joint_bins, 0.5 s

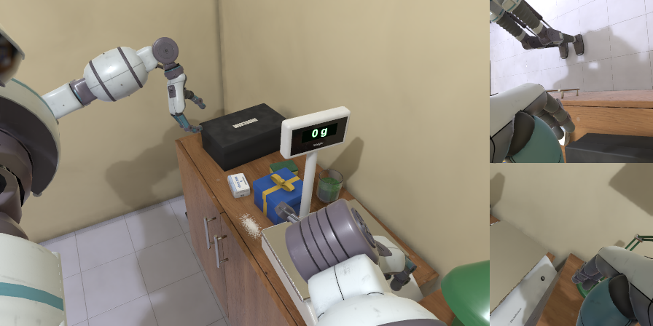R joints 88 66 -72 140 -129 85 -108, 537 -205 1101, 0 0 -100, 100 0 0, 119, tips 21 -14 152, 30 130 154, 6 130 155. L joints 9 65 21 101 86 -94 -142, 547 625 1019, 66 5 -75, 56 63 54, 68, tips 21 -14 153, 30 -102 155, 6 -102 154. Torso joints 525. Camera 220 -412 1644, 35 71 -62, 89 -45 -1

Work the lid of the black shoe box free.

128 128 128 128 128 128 128 255 128 128 128 128 128 128 128 128 128 111 134 127 142 94 142 78 145 128 128 128 128 128 128 128 128 128 128
